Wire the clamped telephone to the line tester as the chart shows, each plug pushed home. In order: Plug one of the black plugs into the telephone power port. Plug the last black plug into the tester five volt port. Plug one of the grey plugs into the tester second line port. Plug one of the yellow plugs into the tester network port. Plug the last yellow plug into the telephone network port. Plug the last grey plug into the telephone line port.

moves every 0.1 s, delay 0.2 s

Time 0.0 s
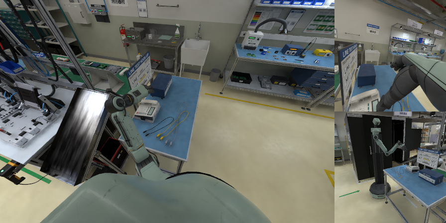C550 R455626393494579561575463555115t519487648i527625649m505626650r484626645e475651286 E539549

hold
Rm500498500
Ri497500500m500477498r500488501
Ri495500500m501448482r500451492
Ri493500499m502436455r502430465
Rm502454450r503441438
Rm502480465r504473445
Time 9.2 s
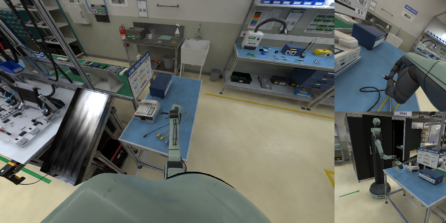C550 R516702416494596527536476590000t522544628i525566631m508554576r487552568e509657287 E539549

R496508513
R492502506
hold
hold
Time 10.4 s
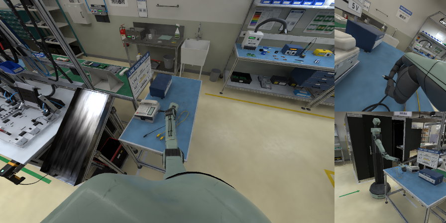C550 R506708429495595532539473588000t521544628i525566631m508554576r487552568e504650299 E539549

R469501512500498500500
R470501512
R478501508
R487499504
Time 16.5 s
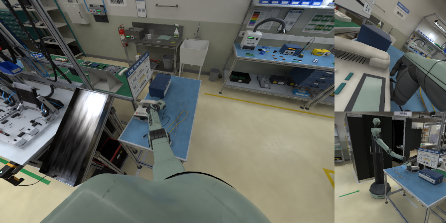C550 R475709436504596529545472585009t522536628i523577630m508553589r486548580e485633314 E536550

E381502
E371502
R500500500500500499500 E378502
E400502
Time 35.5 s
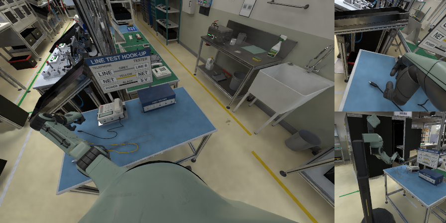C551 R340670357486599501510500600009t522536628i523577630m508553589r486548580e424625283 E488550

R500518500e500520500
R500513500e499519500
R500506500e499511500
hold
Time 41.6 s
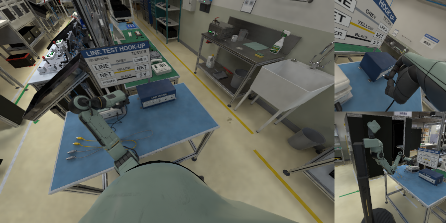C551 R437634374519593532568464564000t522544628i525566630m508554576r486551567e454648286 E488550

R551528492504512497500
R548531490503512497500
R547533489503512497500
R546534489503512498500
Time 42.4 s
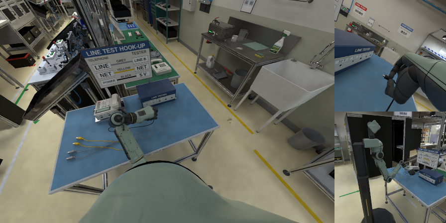C551 R480660365536588531582455534000t522544628i525566630m508554576r486551567e479663269 E488550

R519516503501504499500
R507509508500502499500
R501504507
R499501503
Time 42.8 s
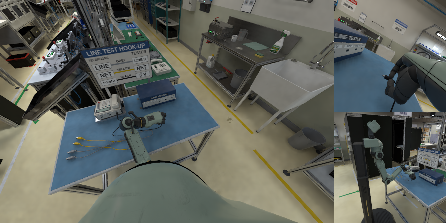C551 R489668366538587531584453528000t522544628i525566630m508554576r486551567e482664267 E488550

hold
hold
R495500513
R490500526
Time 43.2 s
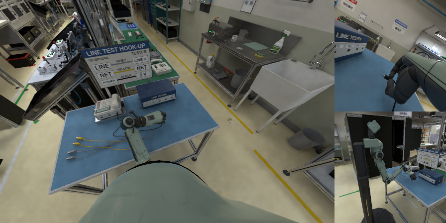C551 R489668367539587530584453528000t522544628i525566630m508554576r486551567e482664268 E488550

R488500531
R488501530
R488500529
R489499529
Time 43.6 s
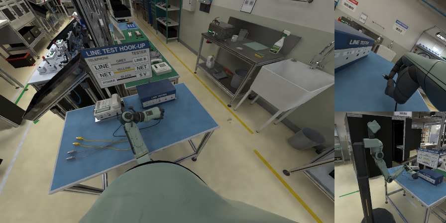C551 R484668379539587530584453528000t522544628i525566630m508554576r486551567e477660278 E488550

R489500529500499500500
R488501529
R488500529
R489499528501498501500
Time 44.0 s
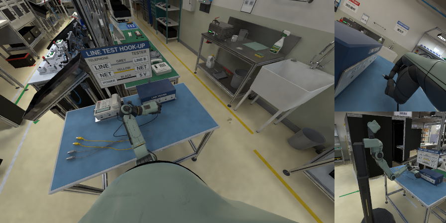C551 R479669392539587530584453528000t522544628i525566630m508554576r486551567e472654289 E488550

R492500520
R495500511t504519489
R497500506500500500500
R498500504
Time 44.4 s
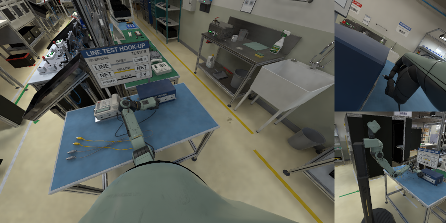C551 R476669402538587531583453529000t522544628i525566630m508554576r486551567e469648296 E488550

R498500504
R498499504
R499500504
R499500504
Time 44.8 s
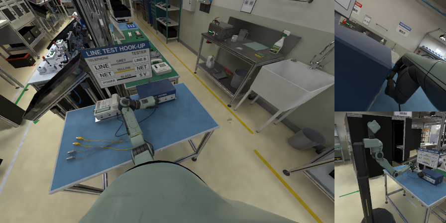C551 R475668403539587530583453529000t522544628i525566630m508554576r486551567e468647298 E488550

hold
hold
R499499502
hold
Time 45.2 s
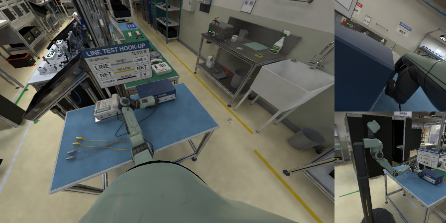C551 R474669404539587530583453529000t522544628i525566631m508554576r486551567e468646299 E488550

hold
R498499503500502500500
R497499504500503500500
R497499505500502500500
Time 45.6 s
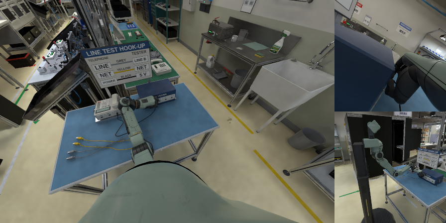C550 R474669405539587530584453528000t521544628i525566631m508554576r486551567e467646299 E488550

R497499506500501500500
R497499507
R497499507t506519489i504481486
R498499506
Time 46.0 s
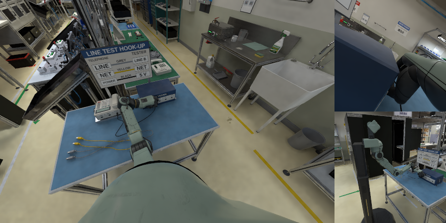C550 R473669406540587529584453526000t521544628i525566630m508554576r486551567e466644302 E488550

hold
hold
R499499502
R500499500
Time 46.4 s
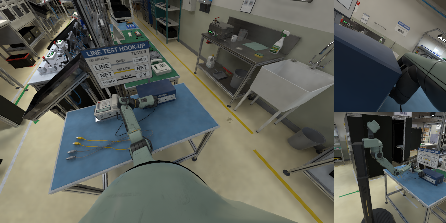C550 R473669406540587529584453526000t521544628i525566630m508554576r486551567e466643302 E488550

R501499498
R501499496
R501499496
hold
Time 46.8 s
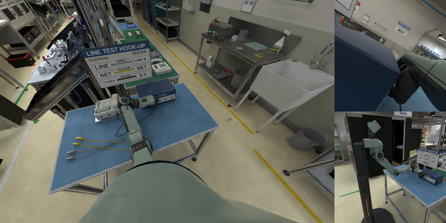C551 R474669405540587529584453526000t523544628i525566630m508554576r486551567e466644300 E488550

hold
R500499499
hold
hold
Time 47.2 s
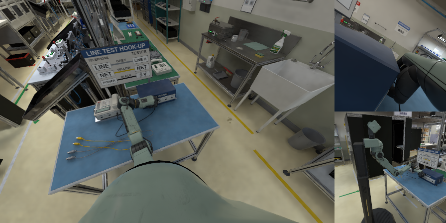C551 R474669405540587529584453526000t523544628i525566630m508554576r486551567e466644300 E488550

R501499499
R500500500
hold
R500499499
hold
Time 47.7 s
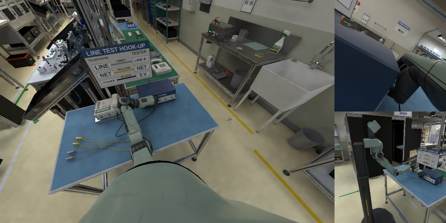C551 R474669405540587529584453526000t523544628i525566630m508554576r486551567e466644301 E488550

R500500500
hold
hold
hold
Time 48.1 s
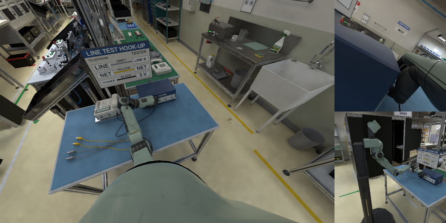C551 R474669405540587529584453526000t523544628i525566630m508554576r486551567e466644301 E488550

Rt503516492i503484490
Rt501506497i501493496
Rt500499500i501500500
Ri500501500
Rt500499500i500501500
hold
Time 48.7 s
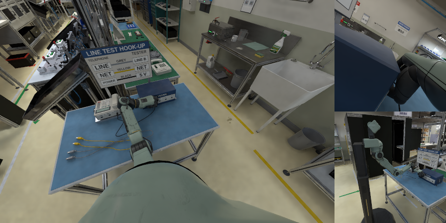C551 R474669405540587529584453526000t523542628i525568631m508554576r486551567e466644301 E488550

Rt500498500i500502500
Rt500493501i499508499m500499503r500499503
Rt500490502i498510499m500498508r500497507
Rt500495501i499507500m500498509r500498509
Rt500500499i500502501m500499508r500498507
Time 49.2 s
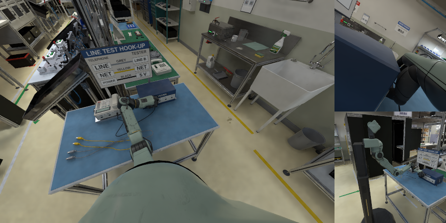C551 R474669405540587529584453526009t522536629i524575630m508553579r486550570e466644301 E488550

Rt500503499i500499500m500501506r500500505
Rr500500503
Rr500500502
Rm500500501r500500502
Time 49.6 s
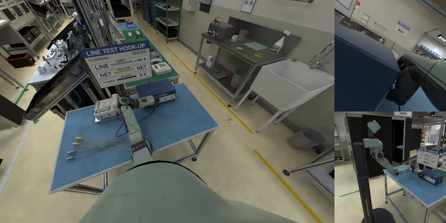C551 R474669405540587529584453526010t522536628i524577630m508553588r486548578e466644301 E488550

R500499500
R502490497
R504480493
R505475489
R505474487
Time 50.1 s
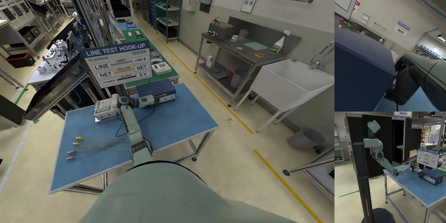C551 R474664404540587529584453526009t522536628i524577630m508553589r486548580e467645300 E488550

R505479489
R504486492
R502493496
hold
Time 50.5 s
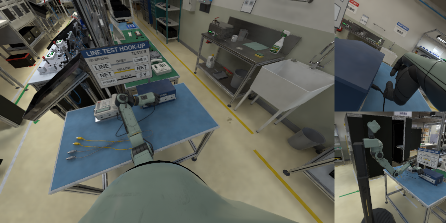C551 R476655399539587529584453526009t522536628i524577630m508552589r486548580e468647298 E488550

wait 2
Rt500497504i499504506
Rt500485515i497518517
Rt499469520i496536519
Rt499463515i498540510
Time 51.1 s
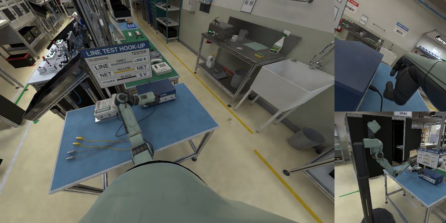C551 R476655399540587529584453526012t522534631i523580635m508553589r486548580e467647298 E488550

Rt499470505i500525501
Rt498482499i500512498
Rt498490498
hold
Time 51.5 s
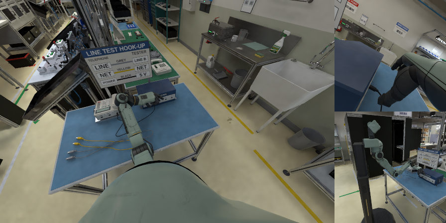C551 R476655399540587529584453526074t521494649i520622649m508553589r486548580e467647298 E488550

hold
R492496493500498501500t500505501i500494502
R482492484499495503500t500509501i500490502
R473489476499491505500t500511501i500488501
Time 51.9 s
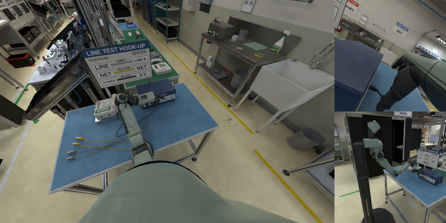C551 R475654397539587529584453527081t520488648i519624649m508553589r486548580e467647297 E488550

R467486471499488507500t500511500i500489500
R462484467499485509500t500511500i500491500
R459484465498483509500t500511500i500490500
R458487463498482510500t500511500i500490500
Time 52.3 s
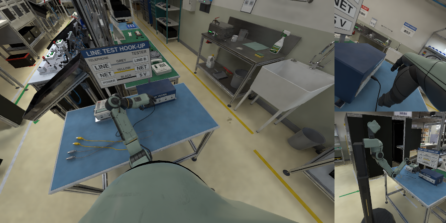C551 R460649385524591534582463543058t520503649i519608650m508553589r486548580e465652288 E488550

R457490462498482511500t500511500i500490500
R457493463498481511500t500510500i500490500
R457495463498480512500t500509500i500490500
R457499463498479512500t500509500i500489500
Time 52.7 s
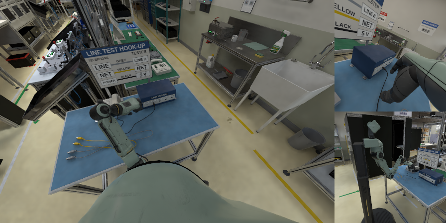C551 R440644369500594535572476565039t520516649i520596650m508553589r486548580e464656278 E488550

R457501464497479512500t500509500i501489500
R456502464497479512500t500510500i501489500
R456503464498479513500t500510500i501494500
R456505464498479513500t500502499i500495499
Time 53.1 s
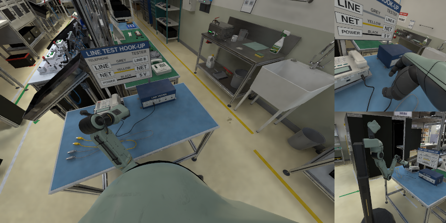C551 R420644352473592528551489585021t520527649i520582650m508553589r486548580e466660270 E488550

R456508465497478513500t501514496i502483495m500500498r500500497
R456512466497479512500t500501500i500499500m499500500r501500500
R457515466498480512500t500505499i500497499r500500499
R457520467498480512500t501514496i502488496m500500498r500500498
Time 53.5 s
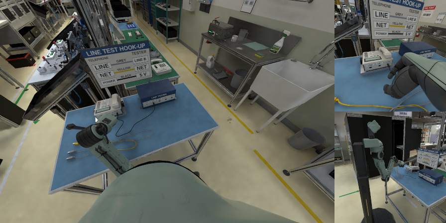C551 R399647336451586513523498597004t520538647i522569648m508553588r487548578e471663262 E488550

R458524467498481512500t499498501i499504501m500500501r500500501
R460526469498483511500t499494502
R462527471498484510500r500500502
R467524475499487509500
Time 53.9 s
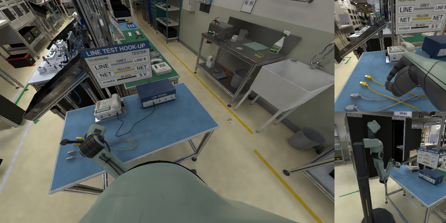C551 R380656321436577495495502600005t519538648i521573649m508553589r487548579e479666254 E488550

R474519480499490507500
R482514486499493505500i500501500
R488508491499496503500
R493504496
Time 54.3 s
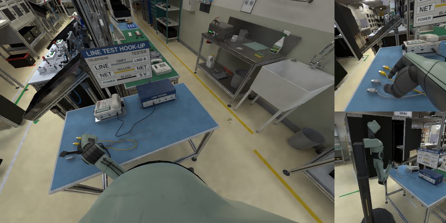C551 R368664311431571484478502598011t519535649i521577650m508553590r487548580e482667251 E488550

R498502499
R500501500500500501500
hold
hold
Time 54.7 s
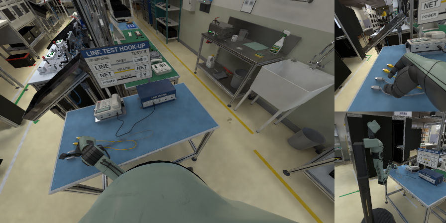C551 R367665310430569482477502597011t519534649i521577650m508553590r487548580e482667251 E488550

R490504496
R480509491
R477513489
R480515490
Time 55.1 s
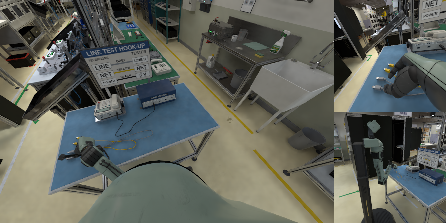C551 R362667308430569482477502597011t519534649i521577650m508553590r487548580e480667251 E488550

R485515492
R490513496
R494510498
R497506499
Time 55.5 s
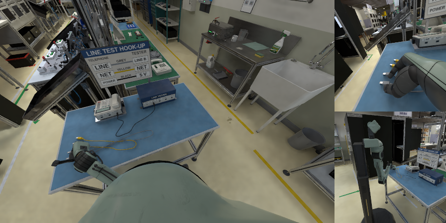C551 R355674304430569482477502597011t519534649i521577650m508553590r487548580e478666251 E488550

R499503500
R500501500
hold
hold
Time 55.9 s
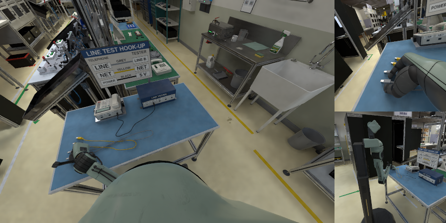C551 R354676304430569482477502597011t519534649i521577650m508553590r487548580e478666251 E488550

hold
Rt500502500i500499500
Rt500505500i500496500
hold
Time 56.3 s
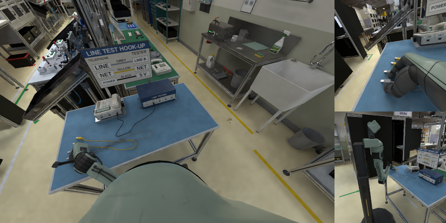C551 R354676304430569482477502597011t519535649i521577650m508553590r487548580e478666251 E488550

Rt500504500i500496500
Rt500504500i500496500
Rt500504500i500496500
Rt500504500i500496500
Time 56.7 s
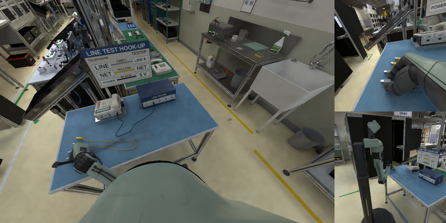C551 R354676304430569482477502597003t519540649i521572650m508553590r487548580e478666251 E488550

hold
Rt501509497i502491497m500500497r500500498
Rt502515495i503485495m500499496r500500496
Rt502517494i503483494
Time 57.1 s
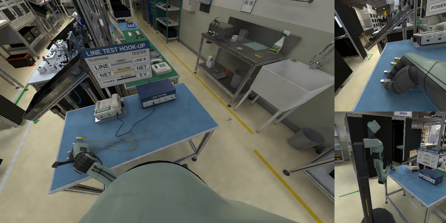C551 R354676304430569482477502597000t519542649i521570650m508553589r487548579e478666251 E488550

Rm500500496r500500496
Rm500500496r500500497
Rr500500497
Rm500500496r500501497
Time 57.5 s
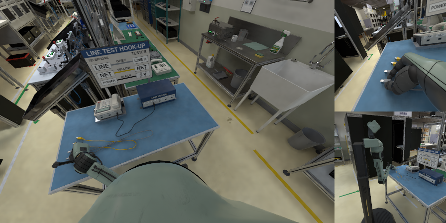C551 R354676304430569482477502597000t520543648i522569650m508552584r487548574e478666251 E488550

hold
Rm500500496r500501497
R501498500
R502489501499501500500m500500497r500501497
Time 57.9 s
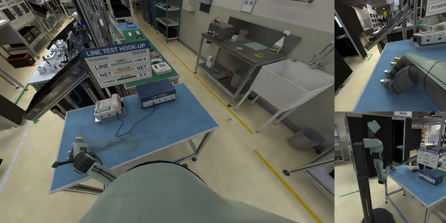C551 R354676304430569482477502597000t519543648i522569650m508552580r487549571e478666251 E488550

R506479503
R517473510496503502500m500501498r500501498
R530472517493505503500
R540474522491506504500
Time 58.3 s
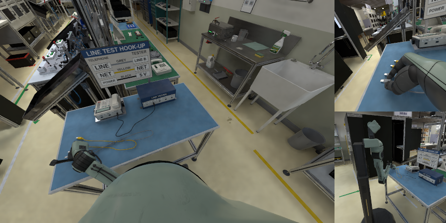C551 R358668306429568482480504598000t519543648i522569650m508553577r487551568e478666252 E488550

R546476525489508505500
R548479526488509505500
R548479526488509505500
R549481526488509505500
